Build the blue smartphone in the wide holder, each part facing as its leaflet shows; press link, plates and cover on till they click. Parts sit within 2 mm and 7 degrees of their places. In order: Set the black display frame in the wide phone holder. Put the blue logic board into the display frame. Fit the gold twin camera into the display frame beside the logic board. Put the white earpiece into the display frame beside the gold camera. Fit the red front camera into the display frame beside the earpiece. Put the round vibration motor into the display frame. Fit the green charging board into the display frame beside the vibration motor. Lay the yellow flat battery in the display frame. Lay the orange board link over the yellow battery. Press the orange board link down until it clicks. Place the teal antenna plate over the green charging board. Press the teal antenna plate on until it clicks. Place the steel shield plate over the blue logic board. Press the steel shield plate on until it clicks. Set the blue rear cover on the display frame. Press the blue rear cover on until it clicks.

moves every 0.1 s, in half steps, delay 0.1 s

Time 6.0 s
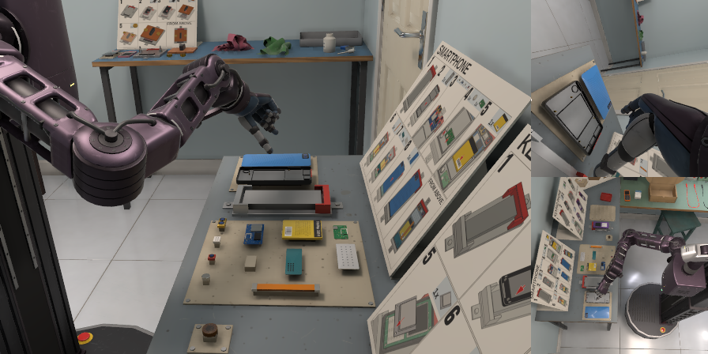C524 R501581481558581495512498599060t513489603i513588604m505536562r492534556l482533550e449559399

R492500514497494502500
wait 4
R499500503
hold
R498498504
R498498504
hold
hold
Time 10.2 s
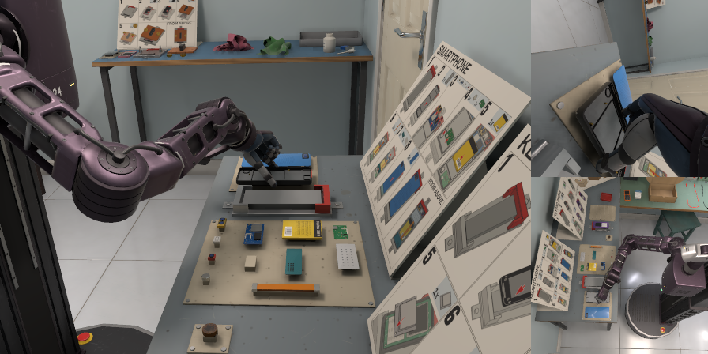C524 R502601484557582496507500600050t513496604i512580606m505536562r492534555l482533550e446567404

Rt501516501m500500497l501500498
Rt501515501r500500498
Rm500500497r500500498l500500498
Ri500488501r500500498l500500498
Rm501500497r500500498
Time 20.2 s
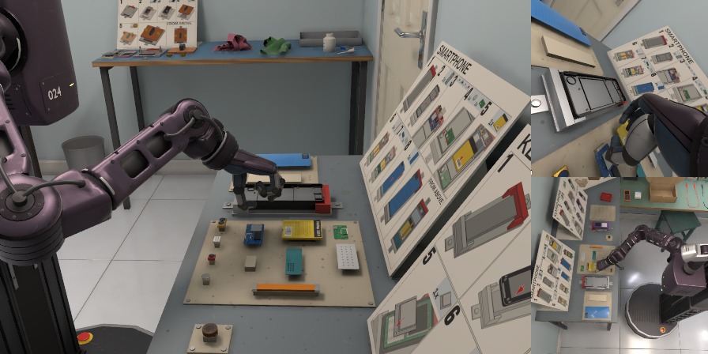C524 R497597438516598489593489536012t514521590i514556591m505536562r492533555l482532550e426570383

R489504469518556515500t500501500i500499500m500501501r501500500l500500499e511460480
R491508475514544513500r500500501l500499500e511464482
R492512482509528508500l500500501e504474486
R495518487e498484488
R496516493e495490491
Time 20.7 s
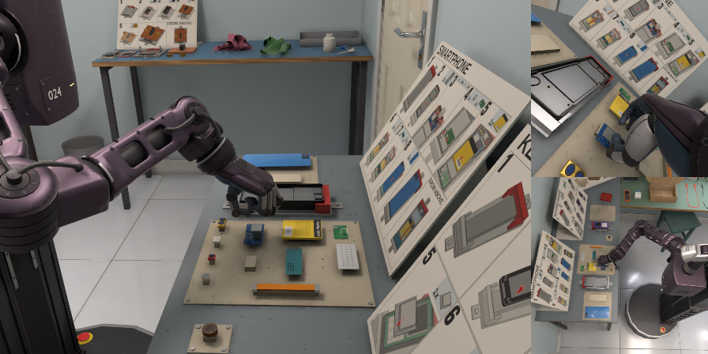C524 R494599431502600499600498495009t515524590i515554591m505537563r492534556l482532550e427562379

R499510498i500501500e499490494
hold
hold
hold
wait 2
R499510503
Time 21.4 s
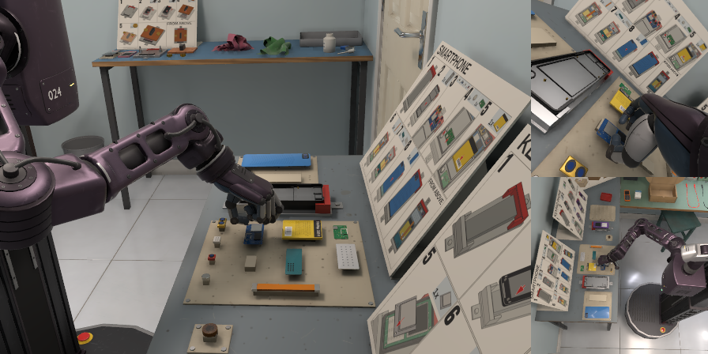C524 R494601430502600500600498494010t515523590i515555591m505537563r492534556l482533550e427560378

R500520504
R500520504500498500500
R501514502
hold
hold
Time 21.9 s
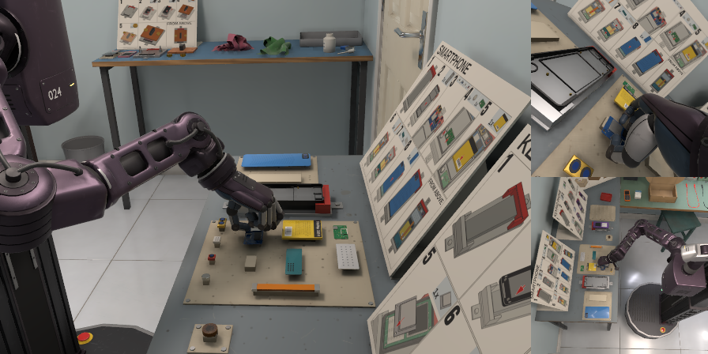C524 R494604430502600500600498495010t515523590i515555591m505537563r492534556l482533550e427561378

hold
Rt500504501i500495501
R499500503
Ri500500499
R499502503t500499499i501497498
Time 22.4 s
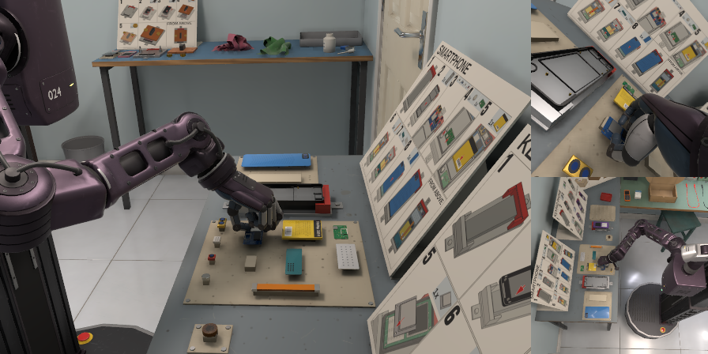C524 R494604430502600500600498495008t514525591i514554593m505537563r492534556l482533550e426561378

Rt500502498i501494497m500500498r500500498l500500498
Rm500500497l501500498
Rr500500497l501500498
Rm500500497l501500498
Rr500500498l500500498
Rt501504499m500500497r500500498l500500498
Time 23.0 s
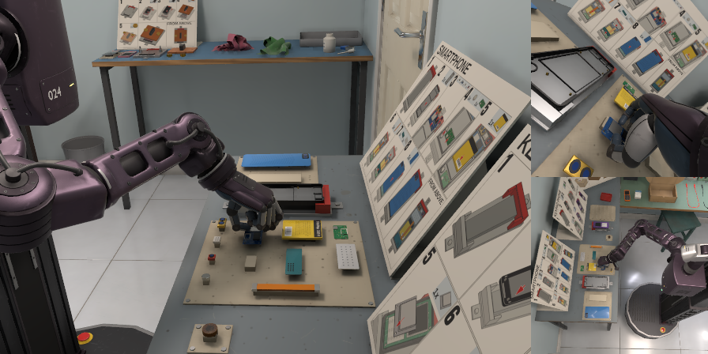C524 R494605430502600500600498495008t514524590i515554592m505537559r492534553l483533547e426562378

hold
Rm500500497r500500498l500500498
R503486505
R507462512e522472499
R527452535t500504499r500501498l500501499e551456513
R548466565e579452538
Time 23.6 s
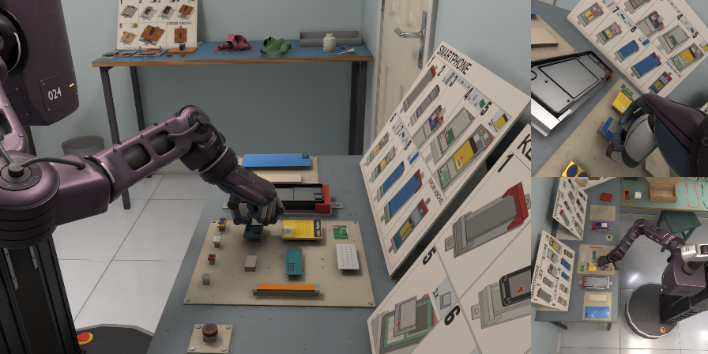C524 R495601431502600500600498494006t515526590i515552591m505537555r492534550l482533545e428560378

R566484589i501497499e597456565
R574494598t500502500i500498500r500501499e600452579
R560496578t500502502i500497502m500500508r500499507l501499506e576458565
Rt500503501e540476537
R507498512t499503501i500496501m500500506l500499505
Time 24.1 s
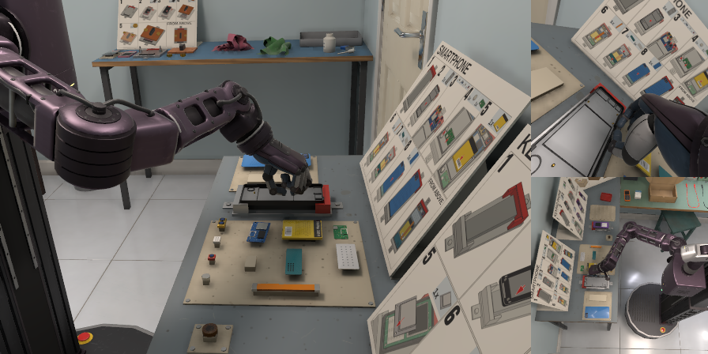C524 R509598449501600500600499495000t515530590i515547591m505536559r492534552l482533547e448549392

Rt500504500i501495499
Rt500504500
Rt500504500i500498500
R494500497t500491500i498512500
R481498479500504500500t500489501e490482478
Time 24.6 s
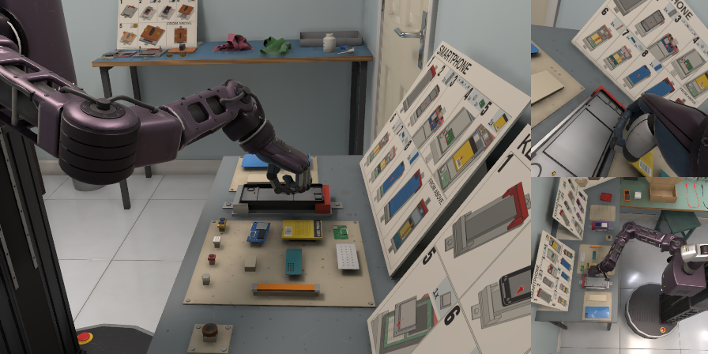C524 R509598450502600500600498495000t515534591i516544592m505536562r492534555l482533550e449548393

R465498455500508500500t500491500e477474460
R451498434500510500500
R442502427500512500500t500499499
R444506430498510501500
R458508446498510501500
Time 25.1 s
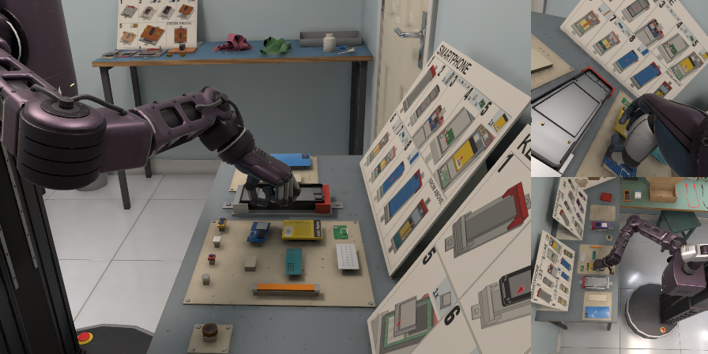C524 R500598437502600500599498488010t515524591i514555592m505537562r492534555l482533550e442545383

R476514470
R489516488
R497514499
R498508501
hold
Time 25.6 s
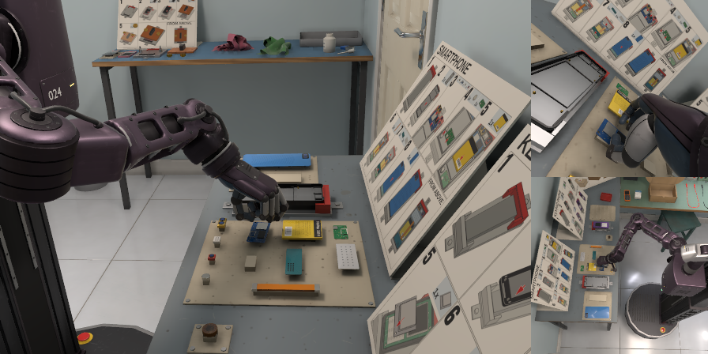C524 R496601431502600500599498484010t515524590i514555592m505537562r492534555l482533550e436546378

hold
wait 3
R501510502
R502518503500502500500
R500520504
R500512504500502500500
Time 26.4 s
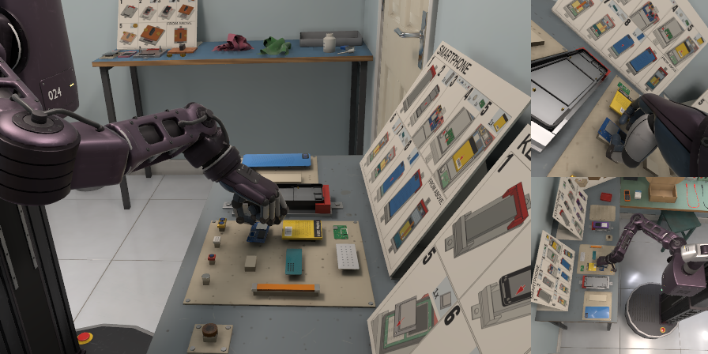C524 R496603431501600499599499484010t515524590i514555592m505537562r492534555l482533550e436547378

hold
hold
hold
Rt500505500i501495500
hold
Ri500501500
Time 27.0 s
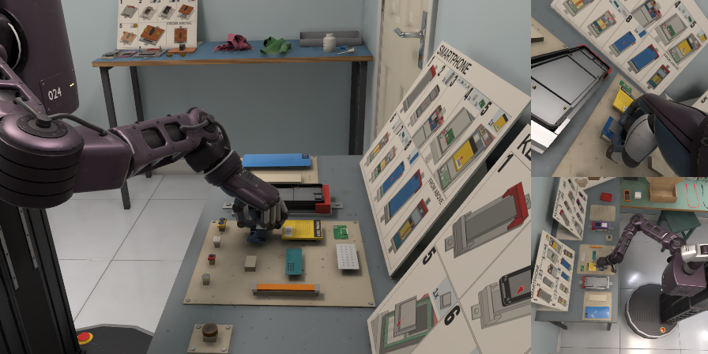C524 R496604431501600500599499483008t515525590i515555592m505537562r492534555l482533550e436548379

Rt500501499i500497498l500500499
Rt500503498i500495497m500500497r500500498l501500498
Ri501494498
Rm500500497r500500497l501500498
Rm500500497l500500498
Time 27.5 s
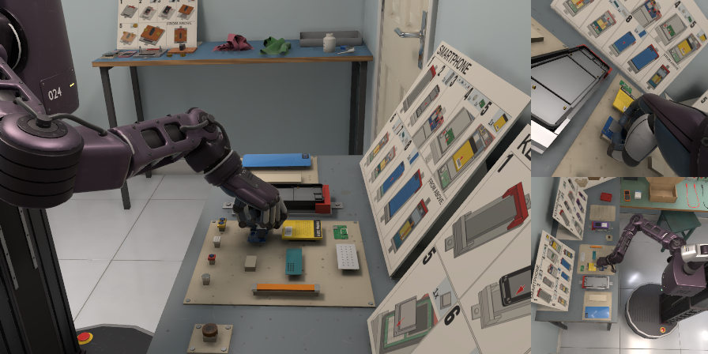C524 R496604431501600500599499483006t514526590i515553591m505537560r492534554l483533549e436548379

Rr500500498l500500498
Rm500500497r500500498l500500498
hold
R499496503m500500498r500500498l500501498
R503476505e506482499
R510456517t501504499m500501499r500501498e518466504
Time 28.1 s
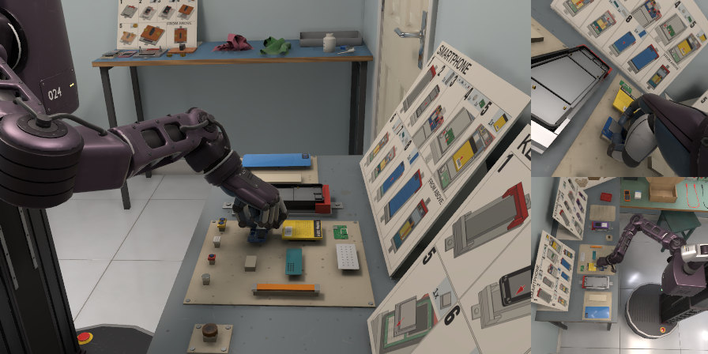C524 R496604431501600500599499483006t514526590i515552591m505537555r492534550l482533545e436548379

R530456545501496497500e544464528
R551472574502494499500e568464556
R566488592500492500500e577472576
R569494594499492498500i500496498r499501499l500501499e570486582
R564498588499490498500e557498580
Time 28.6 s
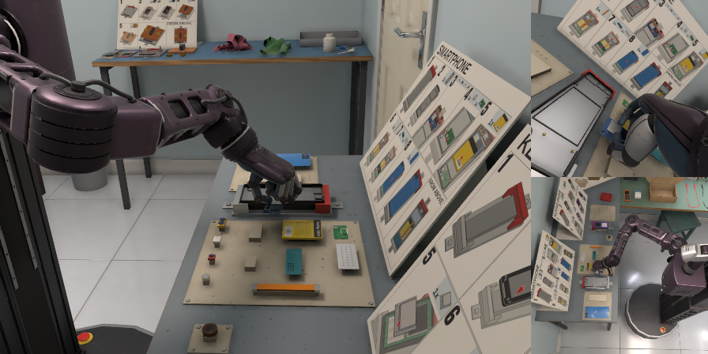C524 R504597443502600500599498486006t515526590i515552591m505538554r492534549l482534544e447541387

R556500579501490497500e547502575
R540504558e532504556
R522508536e515512535
R509510516e503512514
R501510506e501508506
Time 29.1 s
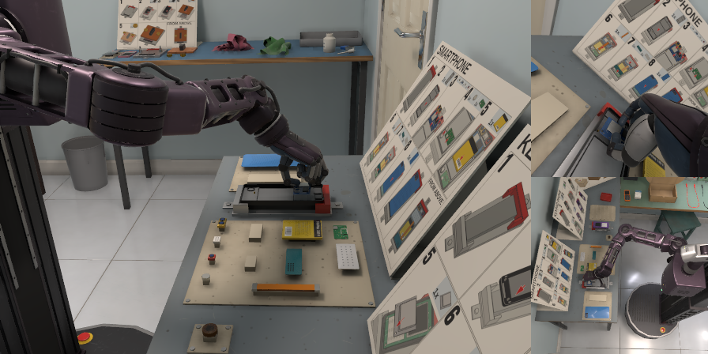C524 R516598458502600500600498492006t515526591i515552591m505538554r491535548l482535543e457541403

hold
hold
hold
hold
hold
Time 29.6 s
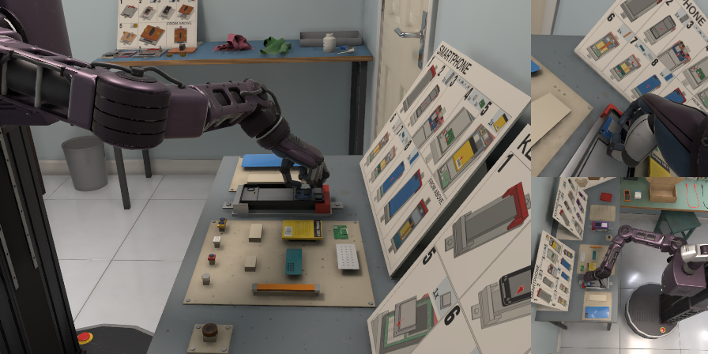C524 R517600459503600500600497492006t515526590i515552591m505538554r491535548l482535543e457542403

R497504499503498501500
R499508498504496502500
R499508498
hold
R500506500
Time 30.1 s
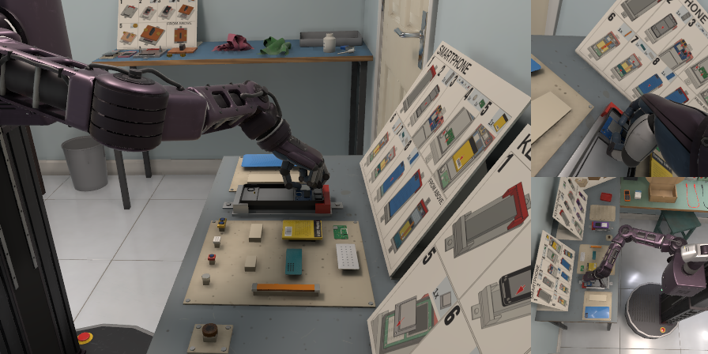C524 R517600459502600502600498494006t515526590i515552591m505538554r491535548l482535543e457543403

hold
R502508499
hold
Rt500505498i501497499
hold
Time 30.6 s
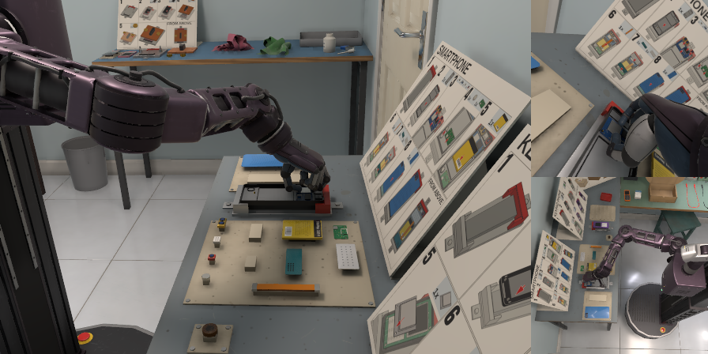C524 R517601458502600502600499494007t515525590i515552591m505538554r491535548l482535543e456543403

hold
R499500503
R498500504
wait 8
R500500500t500503499i500498500
Rt501500500i500499500
Rt500498500i500502500
R499500503
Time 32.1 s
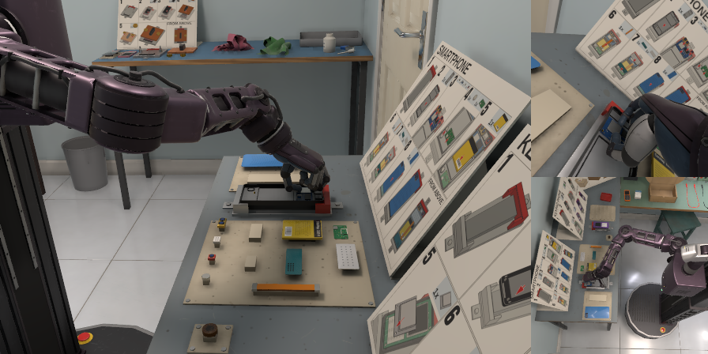C524 R517601458502600502600499494007t515525590i516552591m505538554r491535548l482535543e456543403

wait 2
Ri500502500
hold
Ri500502501
Ri500502501
hold
R498496501t499501500i499501501m500499508r500499508l500498507
R488482495m500500506r500499505l500499505
R474470487i499501501m500500505l500499503
R447472471m500500502r500500502l500500501
R423484457498500501500
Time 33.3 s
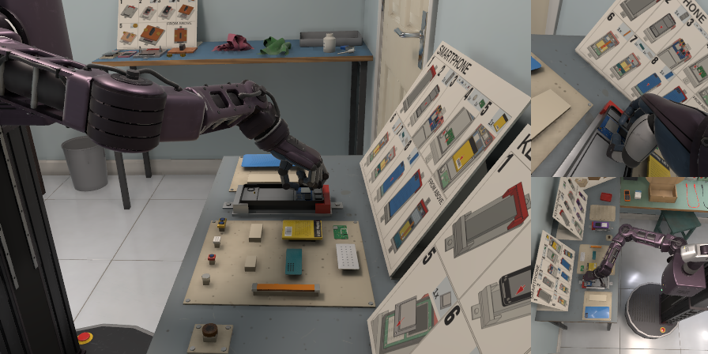C524 R515599457502600502600498494009t514525590i515555592m505537561r491534553l482533548e456542400

R406496448m500500501l501500501e452492428
R400502446i500499499l501500501e451480429
R400502446498502501500e449476435
R403504447498502504500e447480438
R412504451
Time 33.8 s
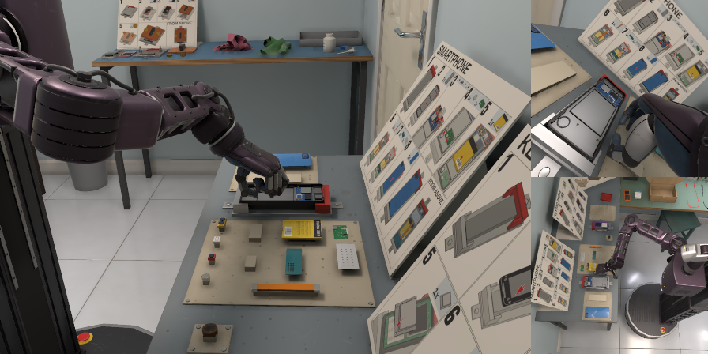C524 R495597446502600501600498493008t514525590i515554592m505537562r491534555l482533550e445539385

R423508458
R448512472
R470516487
R489514497498500501500
R496510500
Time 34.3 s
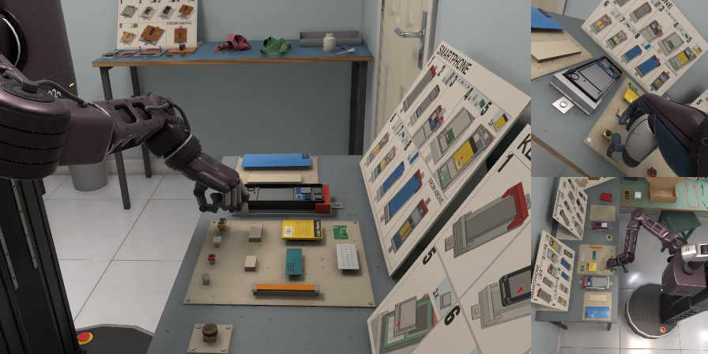C524 R479599437501600501600499493008t514525590i515554591m505537562r491534555l482533550e435539375

hold
hold
R501500502
hold
hold
